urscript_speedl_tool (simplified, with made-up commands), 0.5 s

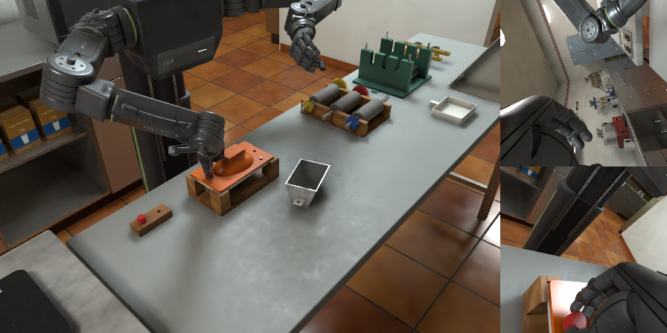R -133 666 889, 0 100 0, -9 0 100, 14, tips 13 24 104, 20 50 105, 5 51 105, -9 35 47, -18 35 43. L 140 439 983, 56 39 -73, 67 31 68, 25, tips 13 -20 104, 18 -59 105, 4 -58 106, -10 -59 102, -23 -60 92. Base. Camera 761, -2 59 80, 100 4 0

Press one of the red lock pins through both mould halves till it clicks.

right: speedl(in_tool([0.001, 0.000, 0.012, 0.00, 0.00, 0.00]), a=5)
right: rq_move(255)
right: set_thumb([0.006, 0.034, -0.019])
right: set_index([-0.002, -0.016, -0.009])
right: set_middle([-0.001, -0.013, -0.008])
right: set_ring([0.000, 0.000, 0.000])
right: set_little([0.000, 0.000, 0.000])
left: speedl(in_tool([0.000, 0.000, 0.000, 0.00, 0.00, 0.00]), a=5)
left: rq_move(174)
left: set_thumb([0.000, 0.000, 0.000])
left: set_index([0.000, 0.000, 0.000])
left: set_middle([0.000, 0.000, 0.000])
left: set_ring([0.000, 0.000, 0.000])
left: set_little([0.000, 0.000, 0.000])
set_base([0.000, 0.000, 0.000])
